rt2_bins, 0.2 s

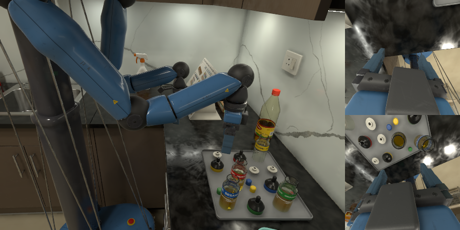R 531 25 205, 0 0 -100, 0 -100 0, 94. L 308 274 125, 2 0 -100, 0 -100 0, 94. Base. Camera 487 -590 616, -21 85 -48, 96 26 5

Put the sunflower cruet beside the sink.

0 128 128 128 128 128 128 0 164 124 131 127 119 128 0 128 128 128
